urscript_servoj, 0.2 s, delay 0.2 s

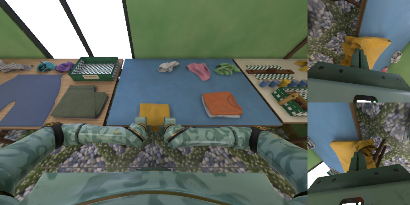R joints 45 30 -89 124 40 -109 36, 367 -65 824, 56 8 -83, -83 3 -56, 2. L joints 48 27 -91 121 42 -109 38, 372 53 821, 56 -7 -83, 83 2 56, 3. Torso joints 343. Base. Head 0 54. Camera 137 0 1369, 58 0 -81, 0 -100 0
servoj([0.7896, 0.5184, -1.5461, 2.1564, 0.7030, -1.8971, 0.6210]) # right
rq_move(250) # right
servoj([0.8364, 0.4694, -1.5905, 2.1080, 0.7280, -1.9040, 0.6547]) # left
rq_move(249) # left
set_torso([0.343])
set_base([0.000, 0.000, 0.0000])
set_head([0.0008, 0.9489])

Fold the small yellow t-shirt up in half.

servoj([0.7704, 0.5179, -1.5730, 2.1531, 0.6253, -1.8914, 0.6383]) # right
rq_move(255) # right
servoj([0.8173, 0.4658, -1.6149, 2.1074, 0.6572, -1.9088, 0.6758]) # left
rq_move(255) # left
